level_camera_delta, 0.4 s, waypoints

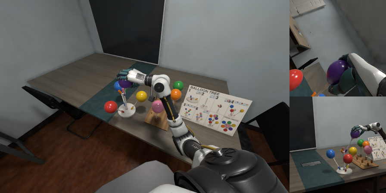R -114 337 471, -66 60 45, -71 -70 -9, 81, tips 15 1 124, 21 96 126, 4 97 125, -12 95 121, -28 92 108. Base. Camera 750, 0 69 72, 100 0 0

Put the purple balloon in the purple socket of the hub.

R498511505500500500496t500503500i500499500m500499500r500499500 B500500500
